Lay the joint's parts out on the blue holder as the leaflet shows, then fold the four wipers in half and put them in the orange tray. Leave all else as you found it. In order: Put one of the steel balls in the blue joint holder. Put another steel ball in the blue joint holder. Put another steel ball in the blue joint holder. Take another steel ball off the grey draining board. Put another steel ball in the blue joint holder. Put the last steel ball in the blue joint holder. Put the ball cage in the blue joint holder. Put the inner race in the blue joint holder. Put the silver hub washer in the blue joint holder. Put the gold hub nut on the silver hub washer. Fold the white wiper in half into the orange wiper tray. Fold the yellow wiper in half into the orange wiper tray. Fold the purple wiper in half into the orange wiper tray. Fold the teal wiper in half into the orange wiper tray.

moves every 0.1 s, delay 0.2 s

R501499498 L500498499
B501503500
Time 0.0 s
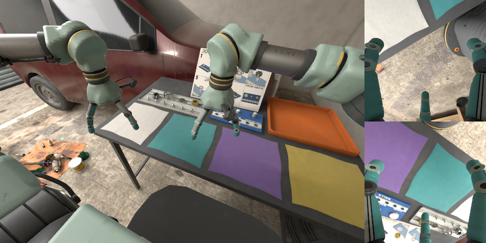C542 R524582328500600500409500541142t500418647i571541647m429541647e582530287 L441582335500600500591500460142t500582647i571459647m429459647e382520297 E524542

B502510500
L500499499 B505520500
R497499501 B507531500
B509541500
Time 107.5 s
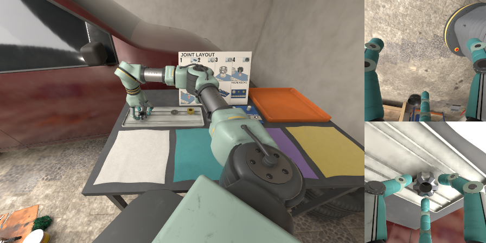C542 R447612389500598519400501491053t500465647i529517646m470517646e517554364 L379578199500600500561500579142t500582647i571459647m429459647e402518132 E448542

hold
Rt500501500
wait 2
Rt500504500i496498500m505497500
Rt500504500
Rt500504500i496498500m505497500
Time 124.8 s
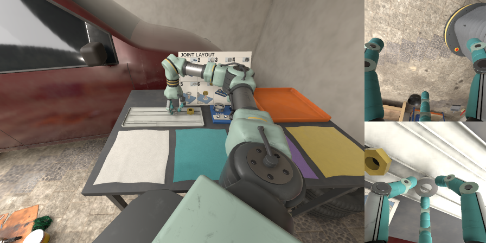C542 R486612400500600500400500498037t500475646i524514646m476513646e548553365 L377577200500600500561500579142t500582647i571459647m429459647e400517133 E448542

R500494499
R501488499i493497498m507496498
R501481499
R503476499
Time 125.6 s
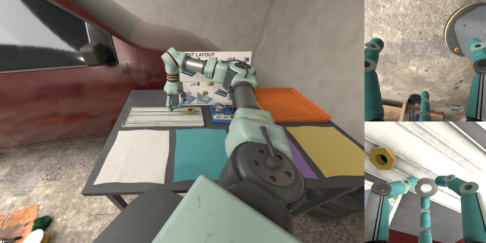C542 R487605400500600500400500497038t500475646i524514646m476514647e548550365 L377577200500600500561500579142t500582647i571459647m429459647e400517133 E448542

R550497502
R552498502
R552499502i492497497
R551499502
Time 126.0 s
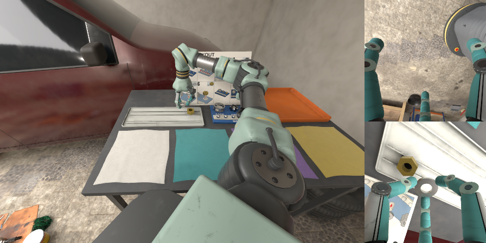C542 R500602401500600500400500498038t500475646i524514646m476514647e558550362 L377577200500600500561500579142t500582647i571459647m429459647e400517133 E448542

R551499502
R552499502
R552499502
R552499502m509497497
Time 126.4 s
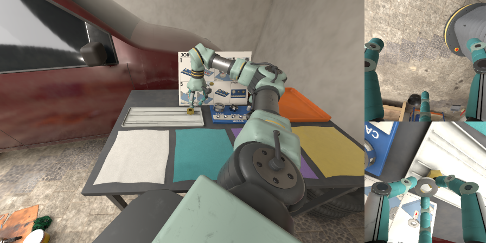C542 R515602402500600500400500497038t500475646i524515646m476514647e570551357 L377577200500600500561500579142t500582647i571459647m429459647e400517133 E448542

R551498502
R551498502
R552499502
R552499502
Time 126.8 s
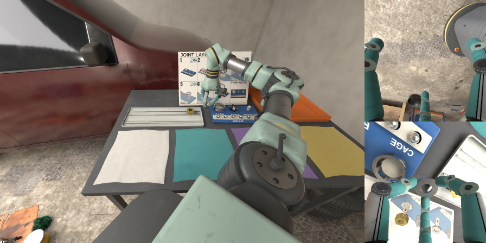C542 R534602403500600500400500497038t500475646i524515646m476514647e580553351 L377577200500600500561500579142t500582647i571459647m429459647e400517133 E448542

R552499502e519505483
R551499502e516505485
R551499501e514506485
R551498502
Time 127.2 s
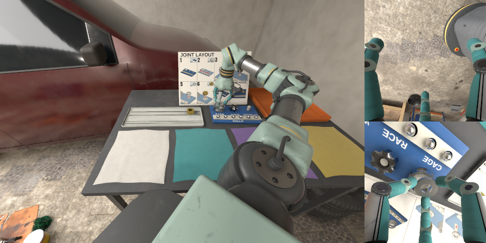C542 R549602404500600500400500497038t500475646i524515646m476514647e587554345 L377577200500600500561500579142t500582647i571459647m429459647e400517133 E448542

R549498502
R547499501500500500500
R544498501
R541498501
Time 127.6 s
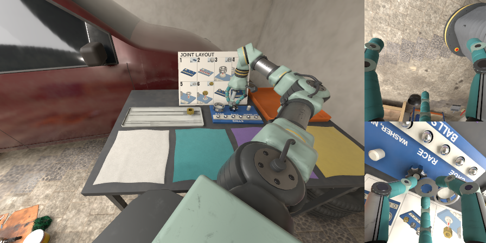C542 R566602406500600500400500497038t500475646i524515646m476514647e592555341 L377577200500600500561500579142t500582647i571459647m429459647e400517133 E448542

R537498501
R534499501
R529499500
R525500500
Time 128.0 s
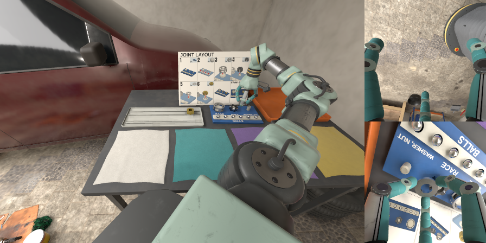C542 R582602407499600499400499497038t500475646i524515646m476514647e594554339 L377577200500600500561500579142t500582647i571459647m429459647e399517133 E448542

R518502500
R512505500
R506507499
R503507499
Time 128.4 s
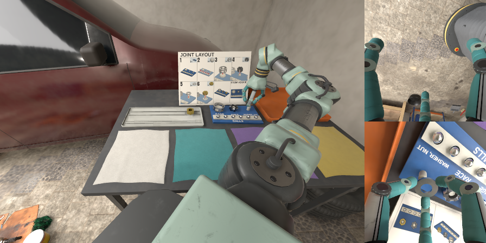C542 R591603407500600500400500497038t500475646i524515646m477514647e595554338 L377577200500600500561500579142t500582647i571459647m429459647e399517133 E448542

Rt500504499i493496497
R500501499
hold
hold
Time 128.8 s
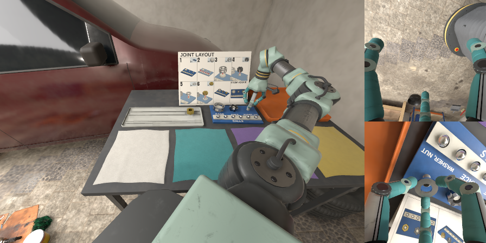C542 R592606407500600500400500497038t500475646i524515646m477514647e595554338 L377577200500600500561500579142t500582647i571459647m429459647e399517133 E448542

hold
Rt500503499i494497498m506498498
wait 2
R500498498i494498498
hold
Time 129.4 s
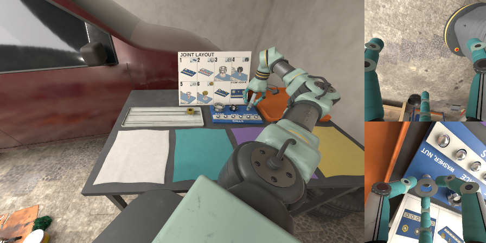C542 R592606407500600500400500497038t500475647i524514646m477514647e595555338 L377577200500600500561500579142t500582647i571459647m429459647e399517133 E448542

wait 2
R500500498
R500502498
R500504498
R500505499
R500505499
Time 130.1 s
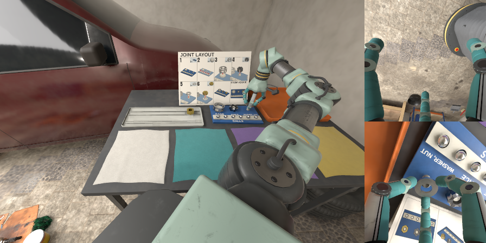C542 R592606407500600500400500497038t500475647i524515646m477514647e595555337 L377577200500600500561500579142t500582647i571459647m429459647e399517133 E448542

R500505499
R500505498e500505499
R500505499e499506501
R501505499
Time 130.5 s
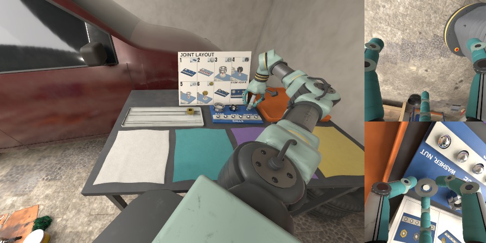C542 R592609407500600500400500498038t500475647i524515646m477514647e595555337 L377577200500600500561500579142t500582647i571459647m429459647e399517133 E448542

R501504499
R501504499
R500504498
hold
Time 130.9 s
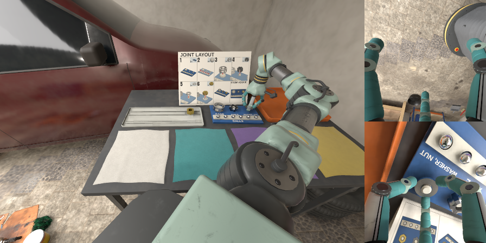C542 R592611407500600500400500497038t500475647i524515646m477514647e595557337 L377577200500600500561500579142t500582647i571459647m429459647e399517133 E448542

Rm505497498
hold
hold
Rt500502499i497499499m503499499
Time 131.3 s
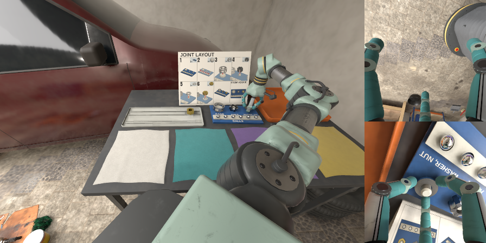C542 R592612407500600500400500497038t500475647i524515646m477514647e596558337 L377577200500600500561500579142t500582647i571459647m429459647e399517133 E448542

Rt500501500i500499500m501500500
Rt500498500i501501500m499501500
Rt500497500i503501500m498502500
Rt500496500i503502500m497502500
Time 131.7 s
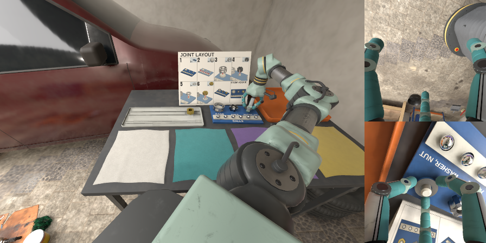C542 R592612407500600500400500497039t500475647i525515646m476514647e596558337 L377577200500600500561500579142t500582647i571459647m429459647e399517133 E448542

Rt500493500i505503500m496502500
Ri503501500
hold
hold
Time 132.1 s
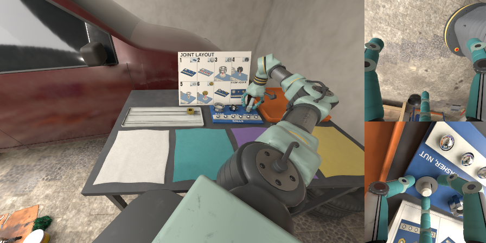C542 R592612407500600500400500497045t500471647i527516646m474516647e596558337 L377577200500600500561500579142t500582647i571459647m429459647e399517133 E448542

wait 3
R500491499
R500483499
R499472499
R495466498
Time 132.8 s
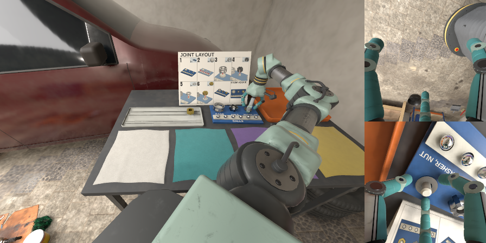C542 R592612407500600500400500497052t500466647i530517646m471517647e596557337 L377577200500600500561500579142t500582647i571459647m429459647e399517133 E448542

R480471497
R463481496
R450491496
R444496496
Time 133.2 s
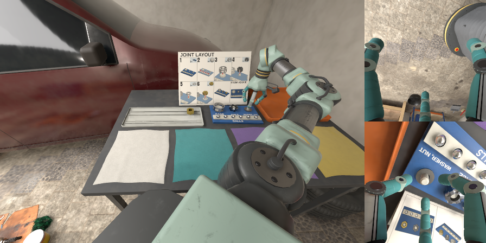C542 R590603407500600500400500497052t500466647i530517646m471517647e595554337 L377577200500600500561500579142t500582647i571459647m429459647e399517133 E448542

R442498495
R442498494e488504512 Le500499501
R442498494
R442498495
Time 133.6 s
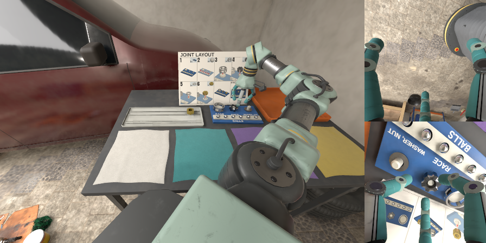C542 R573601406500600500400500497052t500466647i530517646m471517647e593554340 L377577200500600500561500579142t500582647i571459647m429459647e399517133 E448542

R442498495
R442498495
R442498495
R442498495
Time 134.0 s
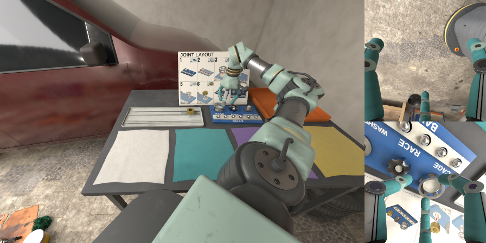C542 R556601404500600500400500498052t500466647i530517646m471517647e588554344 L377577200500600500561500579142t500582647i571459647m429459647e400517133 E448542

R442498495
R443498495
R444498495
R445499495
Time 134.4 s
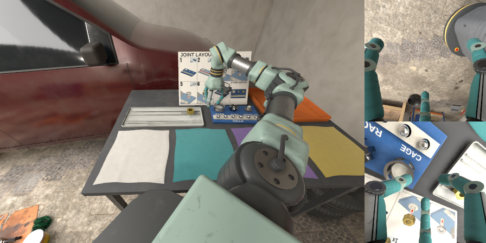C542 R534601403500600500400500497052t500466647i530517646m471517647e580553351 L377577200500600500561500579142t500582647i571459647m429459647e400517133 E448542

R451501495
R459505495
R473513497501500501500
R486520498
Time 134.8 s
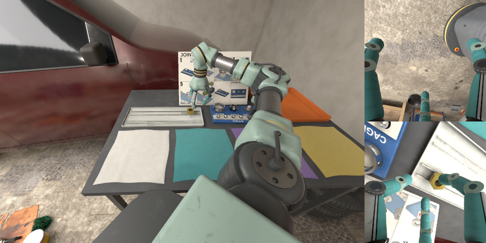C542 R516601401500600500400500497052t500466647i530517646m471517647e570551357 L377577200500600500561500579142t500582647i571459647m429459647e400517133 E448542

R496523499
R500522499
R501518499e499500501 Le499499502
R501513499
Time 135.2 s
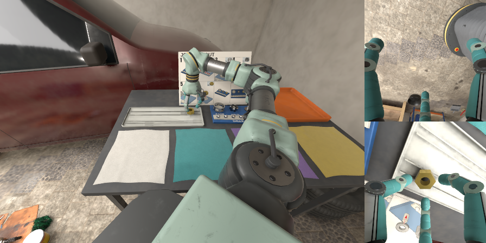C542 R509606400500600500400500498052t500466647i530517646m471517647e566552359 L377577200500600500561500579142t500582647i571459647m429459647e400517133 E448542

R500506499
hold
hold
hold
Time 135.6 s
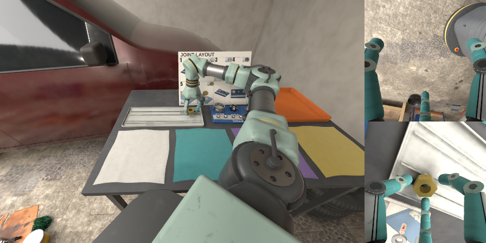C542 R509612400500600500400500497052t500466647i530517646m471517647e566552359 L377577200500600500561500579142t500582647i571459647m429459647e400517133 E448542

Rt500506500i496498501m505497500
hold
Ri496498500
Rt500506500i495497500m505497500
Rt500505500i495497500m505497500
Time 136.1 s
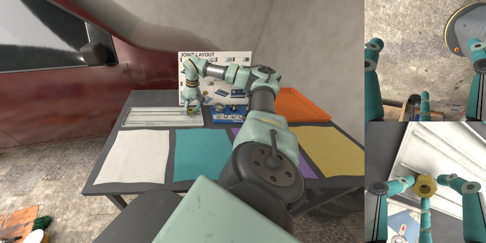C542 R508612400499600500400499497045t500470647i528516647m474515647e566552359 L377577200500600500561500579142t500582647i571459647m429459647e400517133 E448542

Rt500506500i495497500m505497500
Rt500499500i495497500m501499500
Rt500504498i496498498m504497498
Rt500508497i491495496m510494496
Rt500510496i490495495m512493494
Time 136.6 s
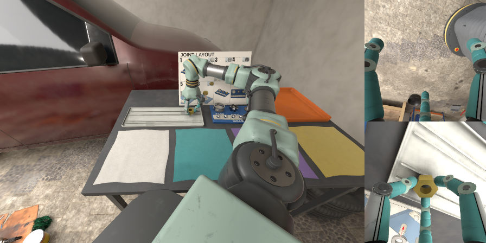C542 R509612400499600500400499497035t500475647i523513647m478513648e566552359 L377577200500600500561500579142t500582647i571459647m429459647e400517133 E448542

Rm511494495
hold
Rt500508497i491494496
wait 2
R501494499
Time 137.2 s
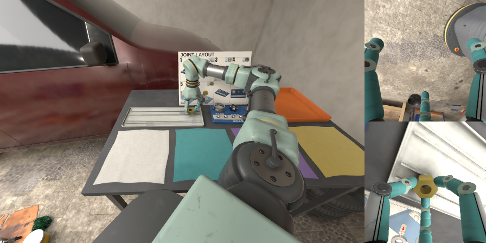C542 R509613400499600500400499497033t500476646i522513646m479513647e566552359 L377577200500600500561500579142t500582647i571459647m429459647e400517133 E448542

R501488499
R500480499
R500475499
R503470499t500509497i489494496m510492495
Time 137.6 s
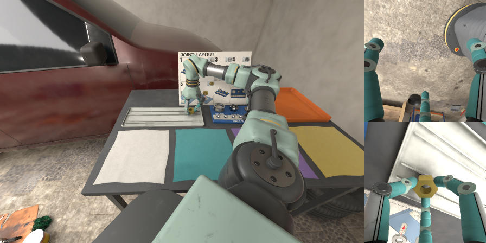C542 R509611400500600500400500498033t500476646i522512646m479513647e566552359 L377577200500600500561500579142t500582647i571459647m429459647e400517133 E448542

R508469500t500510496i488494495m512491494
R522476501t500511496i487493494m513491494
R535485501i486492494m514491494
R546493502m514491493
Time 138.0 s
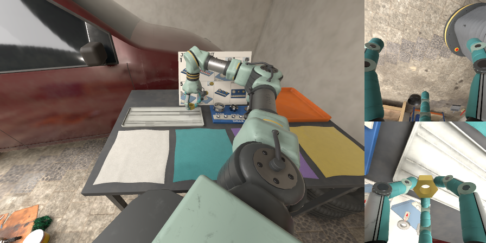C542 R509603400499600501400499497033t500476647i522513646m479512647e566550358 L377577200500600500561500579142t500582647i571459647m429459647e400517133 E448542

R550497502i487492494
R551498502
R550498502
R550498502500500499500
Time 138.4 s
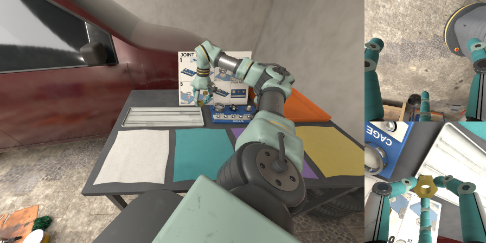C542 R522600402499600500400499498033t500476647i522512646m479512647e574551354 L377577200500600500561500579142t500582647i571459647m429459647e400517133 E448542

R550498502
R551499502
R551498502
R551498502
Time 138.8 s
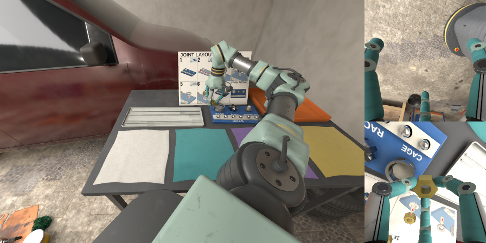C542 R539600403500600500400500498033t500476647i522512646m479512647e583553349 L377577200500600500561500579142t500582647i571459647m429459647e400517133 E448542

R550498502
R550498502
R549498502
R548498502e509503489
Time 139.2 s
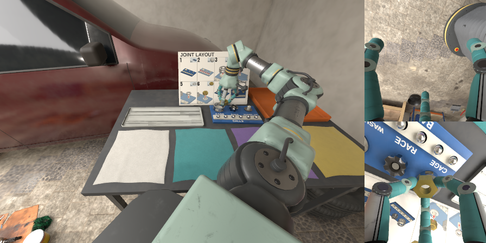C542 R554600404500600500400500497033t500476647i522512646m479512646e589554344 L377577200500600500561500579142t500582647i571459647m429459647e400517133 E448542

R546498502
R543498501
R540498501
R535498501
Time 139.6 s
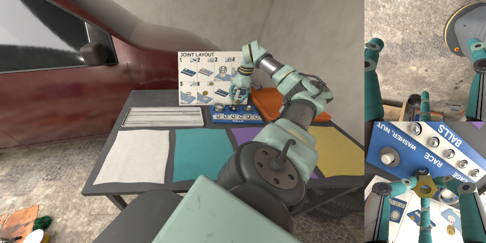C542 R572600405500600500400500498033t500476647i522512646m479512646e593555340 L377577200500600500561500579142t500582647i571459647m429459647e400517133 E448542

R532498500
R528498500
R524499500
R517502500
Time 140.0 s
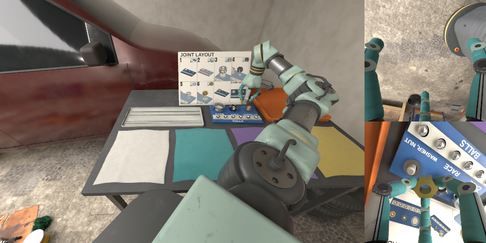C542 R584600406500600500400500497033t500476647i522512646m479512646e595554338 L377577200500600500561500579142t500582647i571459647m429459647e400517133 E448542

R511505500
R506507499
R503506499
R501504499
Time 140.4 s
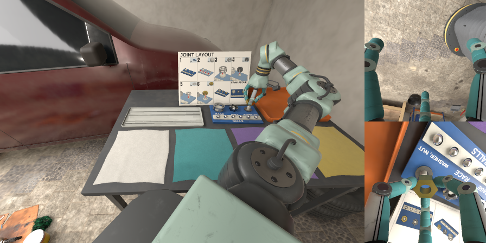C542 R591601407500600500400500497033t500476647i522512646m479512646e595554338 L377577200500600500561500579142t500582647i571459647m429459647e399517133 E448542

hold
hold
hold
hold
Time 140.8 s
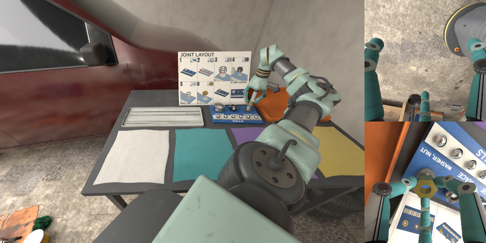C542 R592603407500600500400500497033t500476647i522512646m479512646e595555337 L377577200500600500561500579142t500582647i571459647m429459647e399517133 E448542

R500499498
R500501498
R500503498
R500504499
R500504499
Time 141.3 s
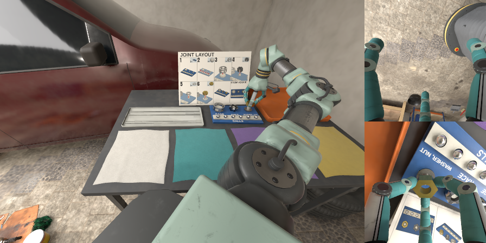C542 R592604407500600500400500497033t500476647i522512646m479512646e595555337 L377577200500600500561500579142t500582647i571459647m429459647e400517133 E448542

R500504499
R500504499
R500504499
R500505499
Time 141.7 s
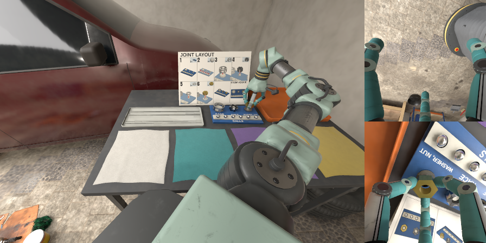C542 R591606407500600500400500498033t500476647i522512646m479512646e596556337 L377577200500600500561500579142t500582647i571459647m429459647e399517133 E448542

R501505498
R500505498
R500504498
R500504499
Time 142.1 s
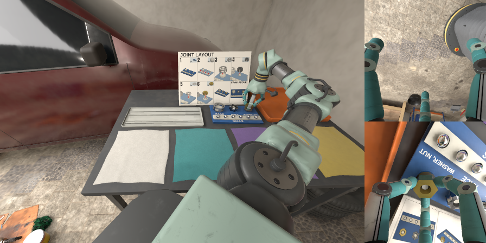C542 R591608407500600500400500498033t500476647i522512646m479512646e596556337 L377577200500600500561500579142t500582647i571459647m429459647e400517133 E448542

R500503499
hold
hold
hold
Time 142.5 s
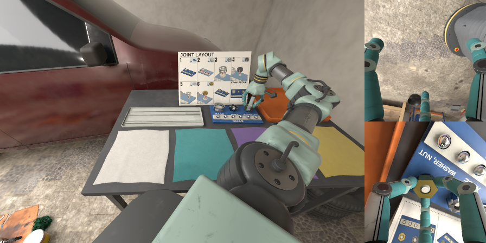C542 R591610407500600500400500497033t500476647i522512646m479512646e596557337 L377577200500600500561500579142t500582647i571459647m429459647e399517133 E448542

hold
R500499499t500506498i494496497m507495497
Rt500501500i499500500m501500500
Rt500499500i501501500m499501500
Rt500497500i502501500m498501500
Rt500496500i503502500m497501500
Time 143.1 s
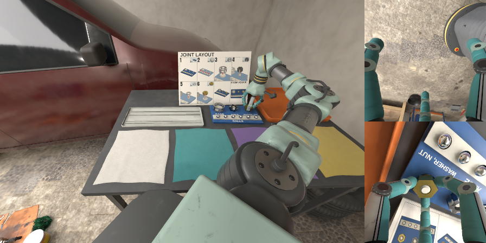C542 R591611407500600500400500497034t500475647i522513646m479513647e596557337 L377577200500600500561500579142t500582647i571459647m429459647e399517133 E448542

Rt500493500i506503500m494503500
Ri504503500
Ri503502500
hold
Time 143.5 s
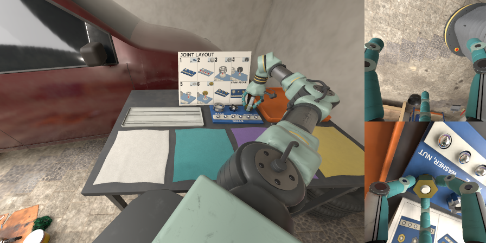C542 R591611407500600500400500497040t500472647i525514647m476514647e596557337 L377577200500600500561500579142t500582647i571459647m429459647e400517133 E448542

hold
hold
R501498498
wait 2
R500498499
R500497499
R500491499
R500482499
